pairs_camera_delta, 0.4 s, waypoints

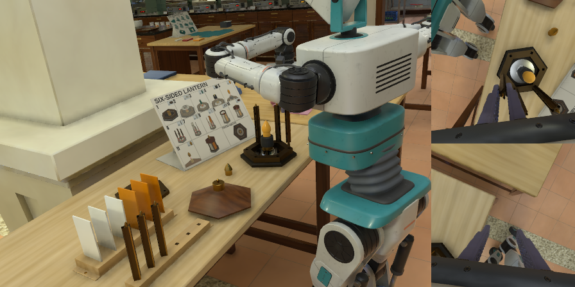R 513 -173 1653, 11 92 38, 94 2 -34, 62. L 259 -127 1509, 11 92 38, -98 4 19, 16. Base. Camera 1502, -11 -92 -38

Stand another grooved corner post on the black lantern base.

R: position x=+0 y=+0 z=+0 | L: position x=+0 y=+4 z=+1 grip=-16 | base forward=+0 left=+0 turn_left=+0.0
